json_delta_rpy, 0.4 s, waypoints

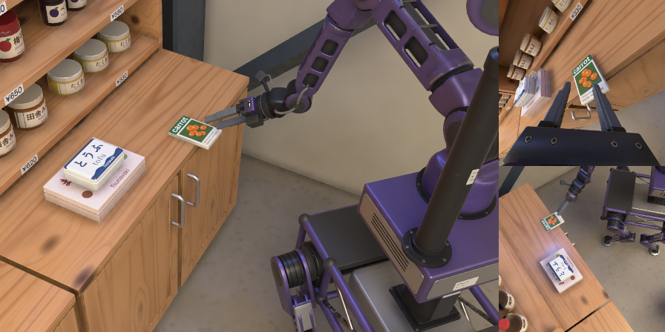R 561 311 58, 45 71 -55, 21 -68 -71, 43. Camera -609 753 1097, 66 -31 -69, -35 -93 8

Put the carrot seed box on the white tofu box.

{"arm": {"position": {"x": -25.5, "y": -24.2, "z": -16.7}, "rotation": {"roll": 21.3, "pitch": 7.2, "yaw": -12.5}}}
